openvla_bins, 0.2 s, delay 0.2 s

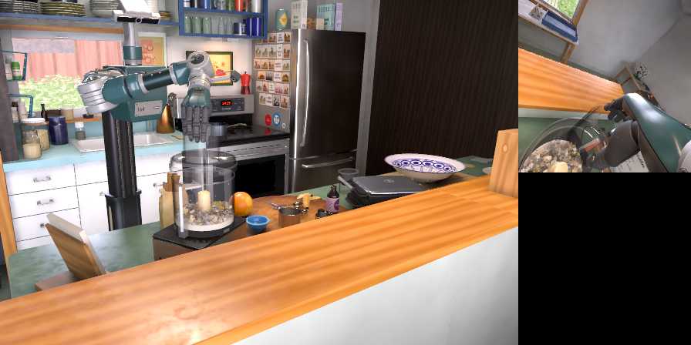R -152 -99 1115, 0 99 14, 3 14 -99, 80, tips 15 -2 125, 20 100 126, 4 85 126, -12 86 122, -27 90 109. Base. Camera 612, 1 -96 -27

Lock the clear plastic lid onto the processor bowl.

128 128 128 128 128 128 172 128 129 128 128 128 128 128 128 128 128 125 128 128 128 128 128 128 128
